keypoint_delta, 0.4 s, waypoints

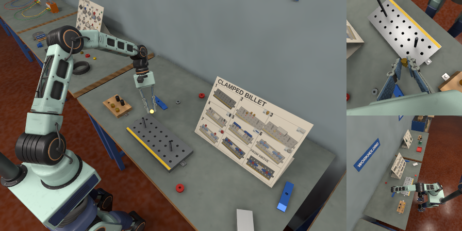R -170 781 798, 12 88 -45, -96 0 -26, 20. Base. Camera 869, -5 73 69, 100 7 0

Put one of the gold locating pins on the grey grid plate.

R520550465518410409558410418
